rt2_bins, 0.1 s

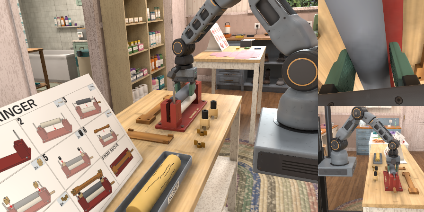R 488 -171 96, 0 0 -100, 100 -1 0, 50. Base. Camera 145 838 420, 40 -85 -34, -91 -40 -6

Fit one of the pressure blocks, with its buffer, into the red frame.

0 128 128 136 128 128 128 121 128 128 128
